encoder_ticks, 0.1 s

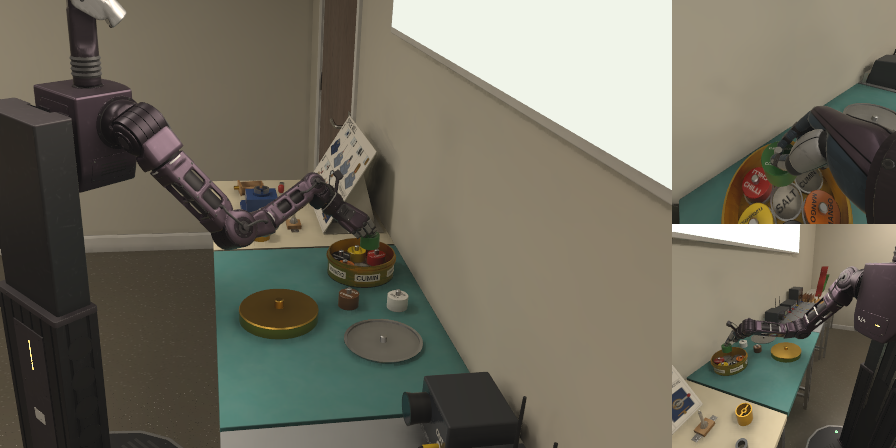R joints 25 28 -5 82 -16 -74 116, 585 -427 132, 69 -8 -72, -15 -99 -2, 2, tips 13 30 105, 13 51 105, 6 37 57, -8 34 51, -18 33 47. Torso joints 820. Base. Camera -813 -1425 883, 72 57 -40, 64 -77 5
2328,2364,1987,2979,1868,1212,3365,2,13,30,105,13,51,105,6,37,57,-8,34,51,-18,33,47,820,0,0,2048

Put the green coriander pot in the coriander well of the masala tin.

2396,2335,1989,2858,1797,1205,3429,0,13,34,103,14,47,104,5,37,57,-8,35,51,-18,33,47,820,0,0,2048
